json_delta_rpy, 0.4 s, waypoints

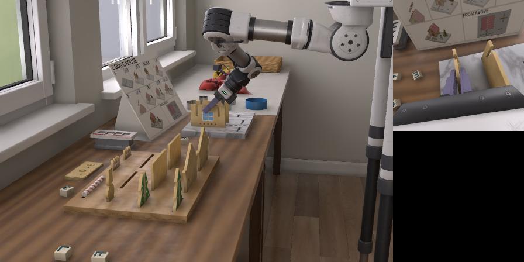R 701 -294 87, 70 0 -71, 1 -100 1, 10. Base. Camera 327 1552 511, 21 -94 -26, -98 -22 0

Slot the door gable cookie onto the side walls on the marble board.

{"arm": {"position": {"x": 0.0, "y": 0.0, "z": 0.2}, "rotation": {"roll": -0.1, "pitch": 0.0, "yaw": 0.0}, "grip": 0.14}, "base": {"forward": -0.1, "left": -0.1, "turn_left": 0.0}}
